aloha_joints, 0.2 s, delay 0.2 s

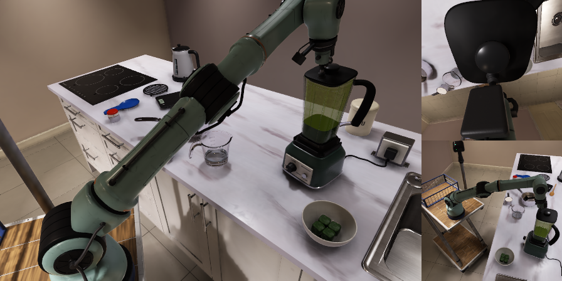R joints -7 53 52 35 -44 90 6, 983 150 398, 21 7 -97, 47 -88 4, 0. Camera 472 -465 711, 20 79 -58, 96 -29 -7
[-0.127, 0.927, 0.908, 0.604, -0.766, 1.568, 0.098, 0.00]

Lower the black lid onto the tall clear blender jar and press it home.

[-0.116, 0.934, 0.896, 0.642, -0.761, 1.528, 0.106, 0.00]
